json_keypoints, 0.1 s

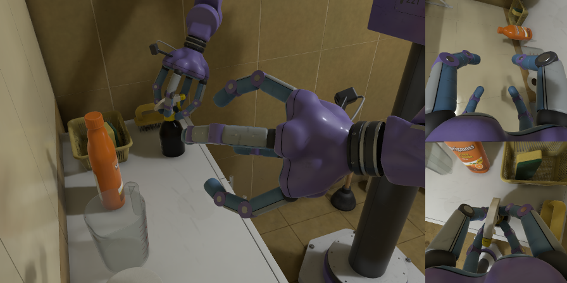R 633 -403 138, 55 9 -83, -67 -55 -50, 29, tips 0 -23 179, 24 -1 179, 0 25 179, -24 0 179. L 822 64 373, 34 -89 -30, -80 -11 -59, 100, tips 0 60 179, 59 0 179, 0 -60 179, -60 0 179. Camera 1081 394 674, -49 -65 -58, -79 61 -2
{"right": {"points": [566.8, -413.6, 238.0, 648.8, -389.3, 150.5, 616.2, -415.8, 126.1], "thumb": [0.0, -22.9, 178.9], "index": [24.2, -0.7, 178.9], "middle": [0.0, 25.3, 178.7], "ring": [-23.7, -0.4, 178.8]}, "left": {"points": [781.0, 171.6, 408.9, 773.5, 57.8, 338.2, 869.9, 71.1, 408.5], "thumb": [0.0, 59.7, 179.2], "index": [59.3, 0.0, 179.1], "middle": [-0.5, -60.0, 178.9], "ring": [-60.0, -0.4, 178.9]}}

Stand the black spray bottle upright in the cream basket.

{"right": {"points": [566.9, -414.1, 239.0, 643.3, -393.5, 147.4, 621.7, -411.5, 131.1], "thumb": [0.0, -11.9, 172.9], "index": [9.9, 0.4, 170.6], "middle": [0.0, 11.3, 171.7], "ring": [-7.6, -0.4, 170.1]}, "left": {"points": [780.9, 171.5, 408.9, 773.3, 57.7, 338.1, 869.9, 71.0, 408.7], "thumb": [0.0, 59.8, 179.2], "index": [59.3, 0.0, 179.0], "middle": [-0.4, -60.5, 179.0], "ring": [-59.8, -0.3, 178.9]}}
